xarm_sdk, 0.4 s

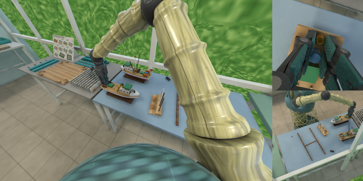R 769 152 910, 0 0 -100, 82 -57 0, 18. Base. Camera 130 -13 1407, 70 -12 -71, -16 -99 0
arm.set_servo_cartesian([768.9, 151.8, 909.6, 179.7, 0.0, 55.5])
arm.set_gripper_position(135)
base.move(0.0, 0.0, 0.0)

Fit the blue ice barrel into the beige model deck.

arm.set_servo_cartesian([769.1, 151.8, 909.4, 179.7, 0.0, 55.5])
arm.set_gripper_position(251)
base.move(0.1, 0.0, 0.0)
